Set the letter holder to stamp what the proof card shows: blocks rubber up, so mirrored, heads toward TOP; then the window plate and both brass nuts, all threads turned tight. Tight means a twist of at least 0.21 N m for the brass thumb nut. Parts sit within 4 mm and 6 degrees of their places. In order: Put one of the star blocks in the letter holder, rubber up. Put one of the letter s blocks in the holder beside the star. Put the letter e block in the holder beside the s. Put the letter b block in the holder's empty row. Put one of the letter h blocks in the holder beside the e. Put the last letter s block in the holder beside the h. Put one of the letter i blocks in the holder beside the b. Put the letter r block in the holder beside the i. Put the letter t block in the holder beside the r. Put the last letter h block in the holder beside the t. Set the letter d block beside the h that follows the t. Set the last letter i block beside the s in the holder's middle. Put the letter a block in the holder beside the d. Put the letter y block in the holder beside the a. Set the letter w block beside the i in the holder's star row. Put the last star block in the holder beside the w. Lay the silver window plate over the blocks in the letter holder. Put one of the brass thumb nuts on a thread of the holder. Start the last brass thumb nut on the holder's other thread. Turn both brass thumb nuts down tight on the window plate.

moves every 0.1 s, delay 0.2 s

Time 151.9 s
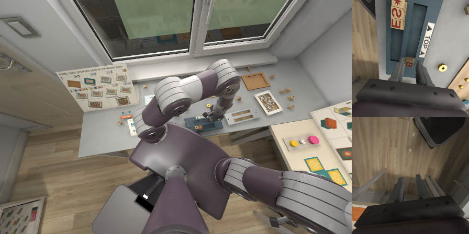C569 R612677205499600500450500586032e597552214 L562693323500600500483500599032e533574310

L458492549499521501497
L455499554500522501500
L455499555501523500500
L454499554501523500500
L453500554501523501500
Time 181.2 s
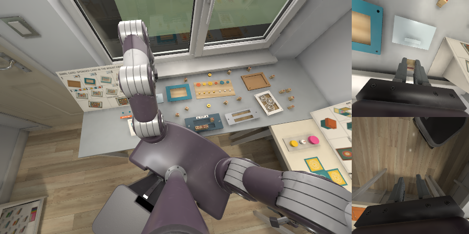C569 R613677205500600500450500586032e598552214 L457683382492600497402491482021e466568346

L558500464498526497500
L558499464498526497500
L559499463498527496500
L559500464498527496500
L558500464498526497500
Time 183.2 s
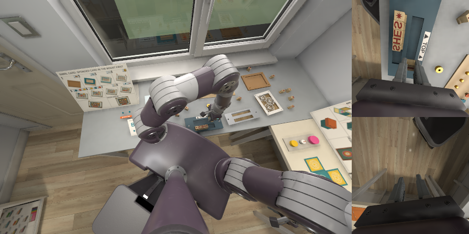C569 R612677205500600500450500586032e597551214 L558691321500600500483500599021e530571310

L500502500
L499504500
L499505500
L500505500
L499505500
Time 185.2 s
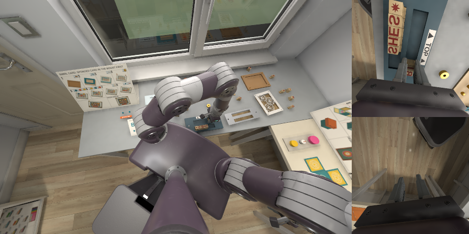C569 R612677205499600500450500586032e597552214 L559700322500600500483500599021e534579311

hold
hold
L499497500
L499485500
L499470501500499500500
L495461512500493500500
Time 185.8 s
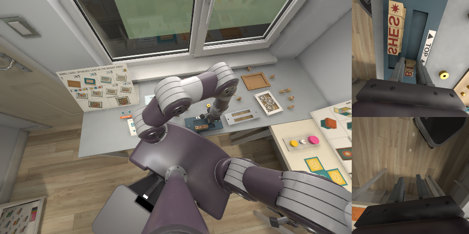C569 R612677205499600500450500586032e597551214 L559700322500600500483500599032e534579311

L489461526500485500500
L483474542500476500500
L477490554500468501500
L475499561500464501500
L474500563500463500500
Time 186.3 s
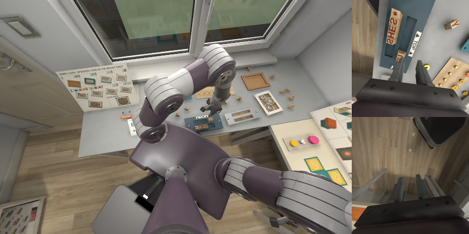C569 R612677205499600500450500586032e597551214 L555683332500600500463500593032e525566315

L474500562501464500500
L474500562501464501500
L474500563501464501500
L474500563502464501500
L474504562502464501500
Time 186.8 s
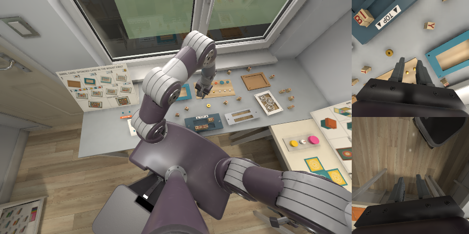C569 R612677205499600500450500586032e597552214 L542683364500600499413501550032e515570334

L474508561501464500500
L474515559501465500500
L476520556502468500500
L480520545502474500500
L486515532501481500500
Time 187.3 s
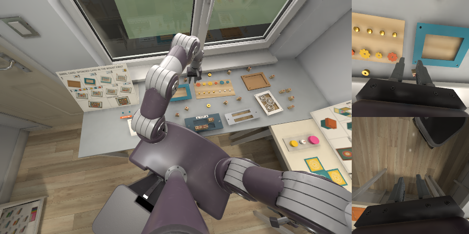C569 R612677205499600500450500586032e597552214 L528687396500600498401500487032e505584350

L492507517501490500500
L496502506502496500500
hold
hold
L495504502
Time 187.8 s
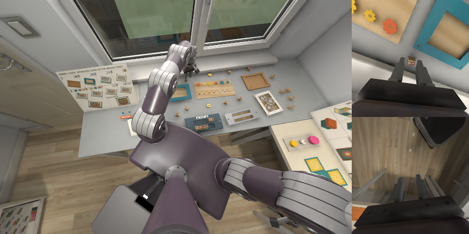C569 R612677204500600500450500586032e597552213 L522693410500600499409500459032e501598357

L491510503500499500500
L493512502
L497512501
L499514499
L499515499
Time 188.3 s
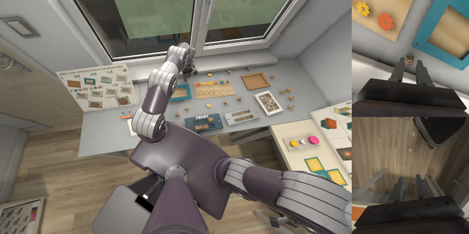C569 R612677205499600500450500586032e597552213 L520697411500600500409500458032e500601358

L500511499
L499506500
L499502500
L499500500500500500468
hold
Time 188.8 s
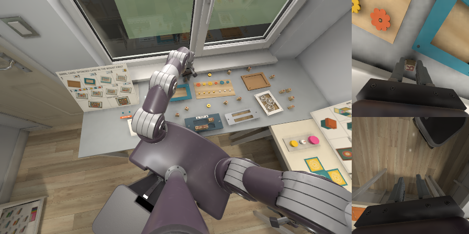C569 R612677204499600500450500586032e597552213 L520703411500600500409500458032e500606358

hold
hold
L500497499
L500483499
L500467498
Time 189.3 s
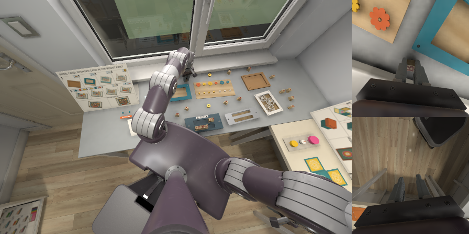C569 R612677204499600500450500586032e597552213 L520703411500600500409500458021e500607358

L502455490500505500500
L506453479500512500500
L513468461499522500500
L519485445498531501500
L522495437498536501500
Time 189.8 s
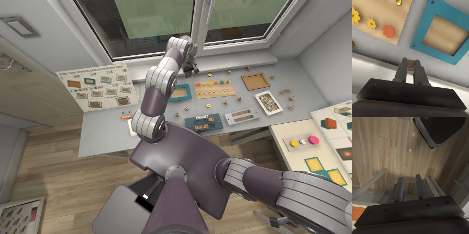C569 R612677204500600500450500586032e597552213 L522685405500600501405501469021e501589354

L522498435499537500500
L522499434499537499500
L522499435498537500500
L522499435498538500500
L522500435499538500500
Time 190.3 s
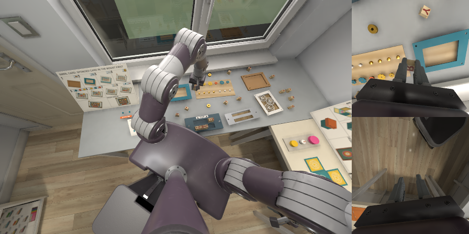C569 R612677205499600500450500586032e597552214 L533683376500600501404500527021e509572339

L522503435499537500500
L522506436498536500500
L521512438498536499500
L520516442499534499500
L515515453499527500500
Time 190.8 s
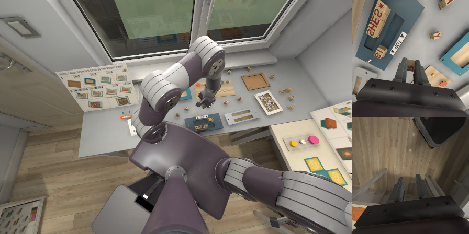C569 R612677205499600500450500586032e597552214 L547685339499600501448499586021e520566321

L511511467499519500500
L505507483499511499500
L501503494499504499500
hold
hold
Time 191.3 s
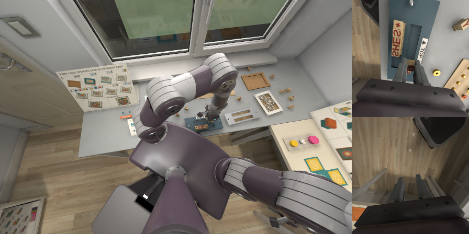C569 R612677205499600500450500586032e597551214 L554691321500600501483499599021e529570310

hold
L499501500
L499504500
L499505500
L500505500
L500505500
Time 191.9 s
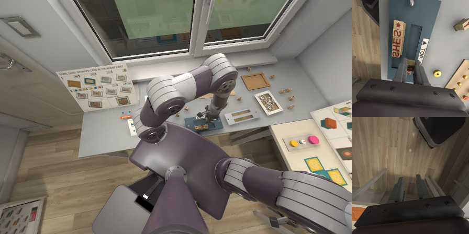C569 R612677205499600500450500586032e597552214 L554692321500600500483500598021e529571310

L500505500
L499505501
L499505501
L499506500
L500505500
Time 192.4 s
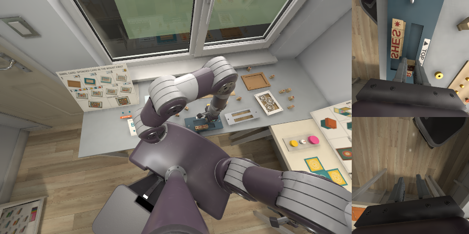C569 R612677205499600500450500586032e597551214 L554695321500600500483500598021e530573310

L500505500
L500505500
L500505500
L500504500
L499504500
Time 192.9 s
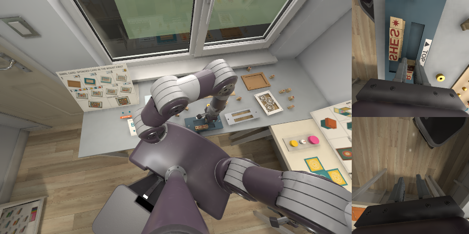C569 R612677205499600500450500586032e597551214 L554698321500600500483500598021e532576311

L499503500500500500511
hold
hold
hold
hold
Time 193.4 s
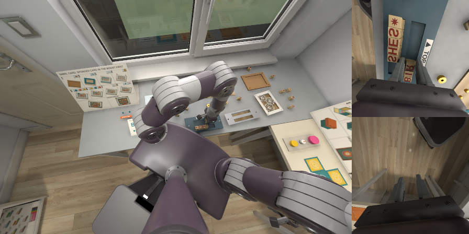C569 R612677205499600500450500586032e597552214 L554700321499600500483500598032e532578311

hold
L499481500
L499463500
L499458500
L499464500
L499479500
hold
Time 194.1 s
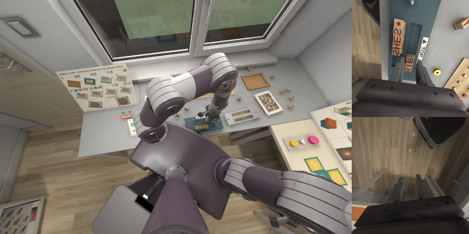C569 R612677205499600500450500586032e597552214 L554688321500600500483500598032e528568309

L499499500
hold
hold
B500497504
B500492512
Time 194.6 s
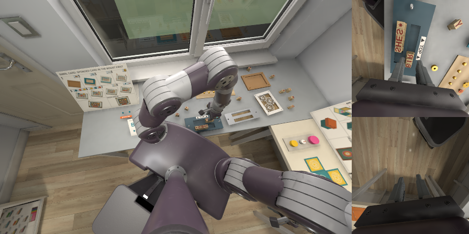C569 R612677205499600500450500586032e597552214 L554683321500600500483500598032e525564308

B501486521
B501480529
B501474538
B502469545
B503464552
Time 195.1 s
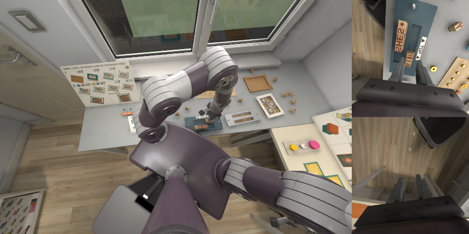C569 R613676205500600500450500586032e598552214 L555683321500600500483500598032e526564308

B503460559
B504456565
B504453570
B505449576
B505447578
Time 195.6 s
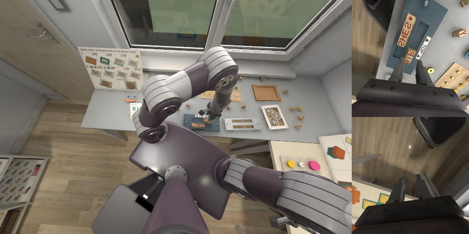C569 R612677205499600500450500586032e601552215 L555683321500600500483500598032e527564308

B506445581
B506445582
B506444583
B505444583
B505445582
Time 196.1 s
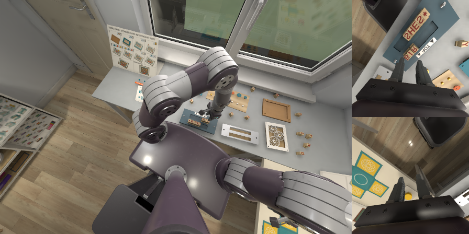C569 R612677205499600500450500586032e597552214 L554683321500600500483500598032e526564309

B506446580
B505449576
B505451573
B504455567
B503458562
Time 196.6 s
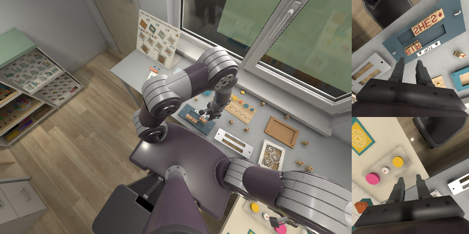C569 R612677205499600500450500586032e601551216 L554683321500600500483500598032e526564308

B503462555
B503467549
B502473541
B501477533
B501483525
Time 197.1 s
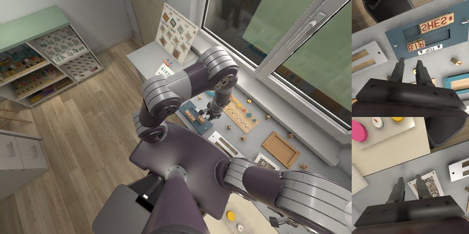C569 R612677205499600500450500586032e596551215 L554683321500600500483500598032e525564309

B500489517
hold
hold
hold
hold
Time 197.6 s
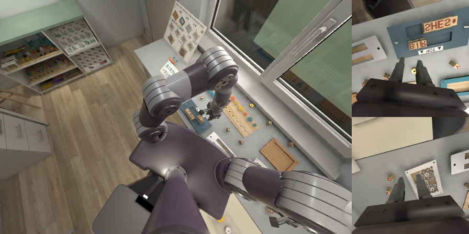C569 R612677205499600500450500586032e596551214 L554683321499600500483500598032e525564308

hold
L514500492500505500500
L529500485500511500500
L543501477500517500500
L552504473500520500500
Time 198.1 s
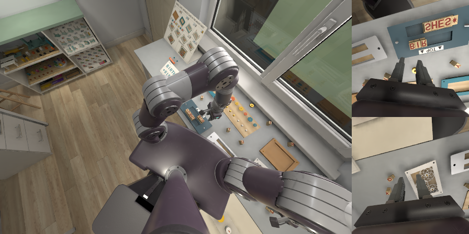C569 R612677205499600500450500586032e597552214 L557683320500600500485500599032e527565307

L554513472500520499500
L551521474499519499500
L538522479499515499500
L526517486499510499500
L513509493500505498500
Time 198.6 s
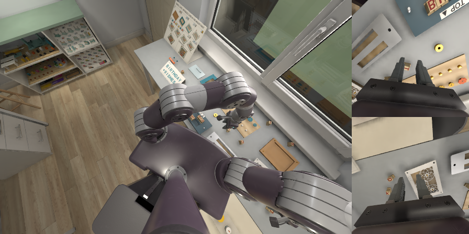C569 R612677205500600500450500586032e597551214 L580687308499600501516499599032e540577298

hold
hold
L500499500
L500500501
L503504504500499500500
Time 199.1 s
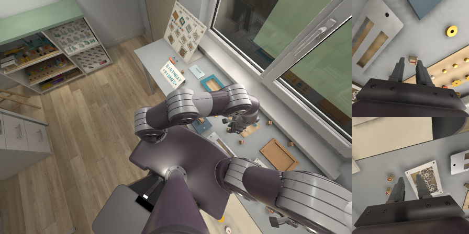C569 R612677205500600500450500586032e597551214 L590693303500600500528500596032e544584296

L505509508500498500500
L504512506500498500500
L501513503
L499514501
L498515500
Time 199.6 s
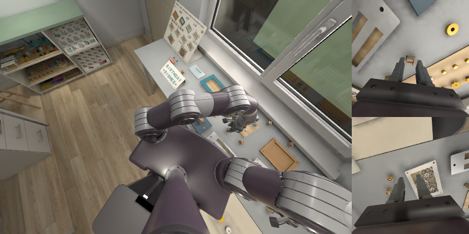C569 R612677205499600500450500586032e597551214 L592697305499600500526500597032e545589297

L499511500
L499506500
L500502500
L499501500500500500468
hold
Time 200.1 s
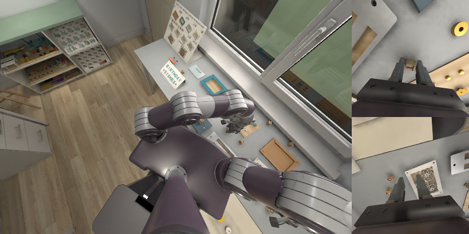C569 R612677205499600500450500586032e597551214 L592703305499600500526500597032e546594297

hold
hold
L499497500
L499484500
L498470500
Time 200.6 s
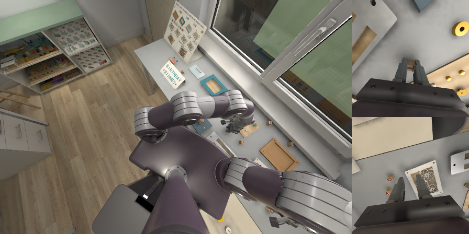C569 R612677205499600500450500586032e597551214 L592704305499600500526500597021e547594297

L494458503500502500500
L486455507499505500500
L470466515499511501500
L455481522500517501500
L446492527500521501500
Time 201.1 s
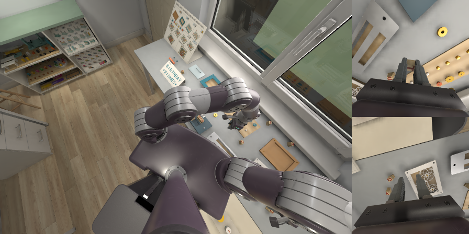C569 R612677205499600500450500586032e597551214 L588686307501600500531500595021e542580298

L443498528500522501500
L443503528500522501500
L443507528500522501500
L445512527500521501500
L449515525500519501500
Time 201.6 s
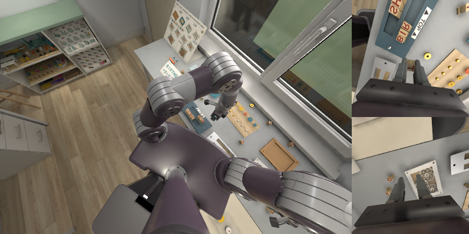C569 R612677205499600500450500586032e597551214 L560684321501600500565500576021e529567307

L460514519501515501500
L471510513501511500500
L484505507501506500500
hold
hold
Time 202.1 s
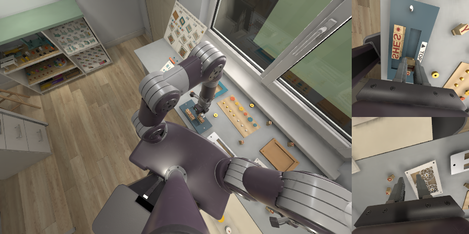C569 R612677205499600500450500586032e597552214 L539691331500600500583500556021e521568318

hold
hold
L499502502
L499503503
L499504503
L499505501
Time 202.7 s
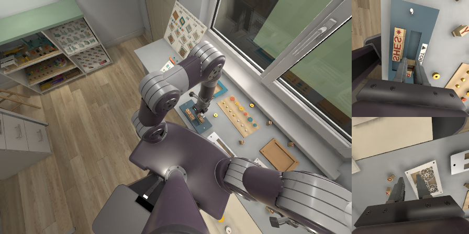C569 R612677205500600500450500586032e597552214 L538691332500600500583500555021e521568319

L499505500
L499505500
L500505500
L500505500
L499505500
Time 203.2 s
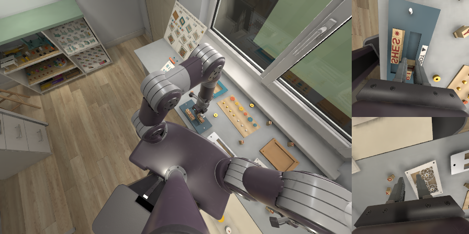C569 R612677205499600500450500586032e597552214 L538694332500600500583500555021e521571320

L499505500
L499505500
L500505500
L500505499
L499505499
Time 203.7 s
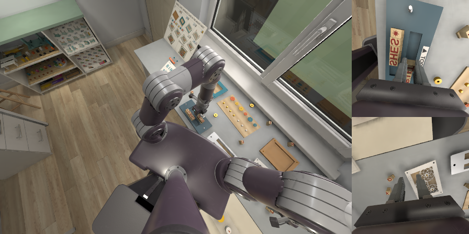C569 R612677205499600500450500586032e597552214 L538697332500600500583500555021e523573321

L499505499
L499504500500500500511
L500502500
hold
hold
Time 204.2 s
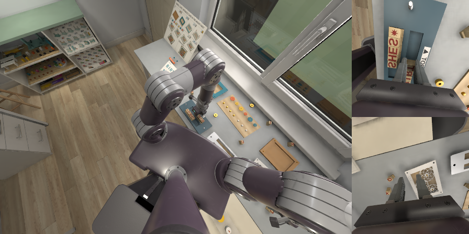C569 R612677205499600500450500586032e597552214 L539700332500600500583500555032e524576321

L499497500
L499485500
L499471502500499500500
L498462511500493500500
L497461524500483500500
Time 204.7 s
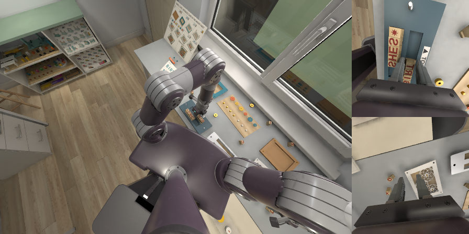C569 R612677205499600500450500586032e597552214 L539699332499600500583500555032e523574321

L495474541499470500500
L494491556499461500500
L493503562500456501500
L493509563501456501500
L493515560501458501500
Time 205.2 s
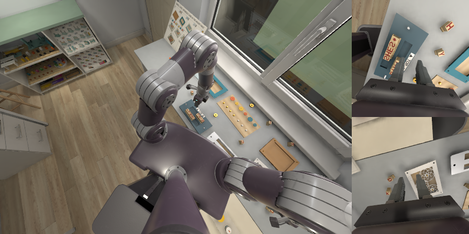C569 R612677205499600500450500586032e597552214 L537683349501600499555500583032e514565326

L493520554501461500500
L494519543501469500500
L496514530501479500500
L497507516502488500500
L498502505
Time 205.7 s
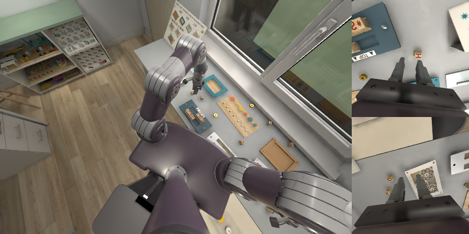C569 R612677205499600500450500586032e597552213 L534691377500600499487501599032e511579342

hold
hold
L498510500500499500500
L496520501500497500500
L497522501
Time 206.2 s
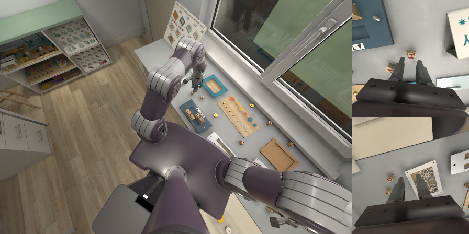C569 R612677205499600500450500586032e597552214 L534693381500600500476500597032e510582344

L498518500
L499511499
L499506499
hold
L499500500500500500468
